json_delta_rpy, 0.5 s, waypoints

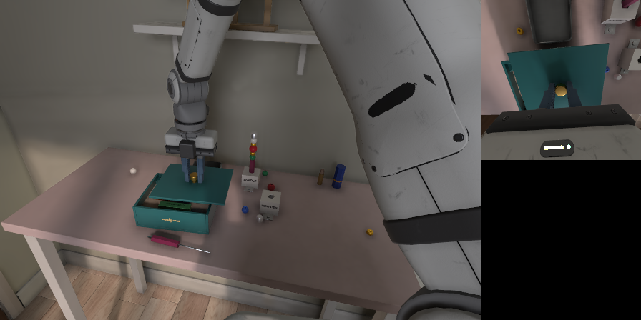R 512 315 99, 1 -1 -100, -4 -100 1, 22. Base. Camera -28 170 468, 86 5 -50, 8 -100 4

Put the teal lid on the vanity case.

{"arm": {"position": {"x": -14.4, "y": 32.4, "z": -2.8}, "rotation": {"roll": -2.4, "pitch": -2.1, "yaw": 0.3}, "grip": 0.15}, "base": {"forward": 0.1, "left": 0.0, "turn_left": 0.0}}
